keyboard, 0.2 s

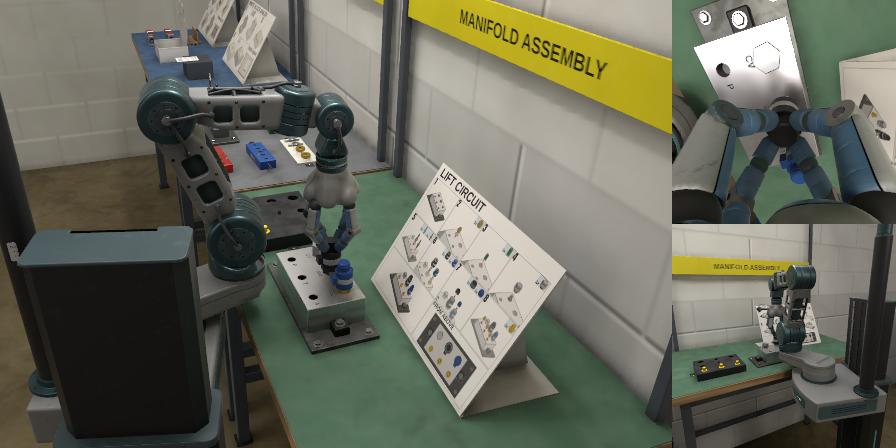R -4 658 1103, 0 100 0, 76 0 -65, 23, tips 0 -21 157, 21 0 157, 0 21 157, -21 0 157. Base. Camera 1701, 0 49 87, 100 -1 0

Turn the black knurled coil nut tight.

> e25 x15
